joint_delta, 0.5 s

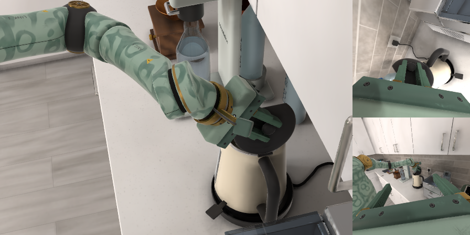R joints 44 29 -18 108 -89 84 -70, 416 -73 505, -5 100 -7, 99 6 11, 110. L joints 18 66 -15 106 55 -97 -163, 474 556 294, 50 53 -68, -33 -61 -72, 24. Torso joints 549. Camera 697 -2 997, -40 53 -75, 84 54 -6

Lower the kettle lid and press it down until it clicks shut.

R499500500500500500499500 L316554659507532617649498
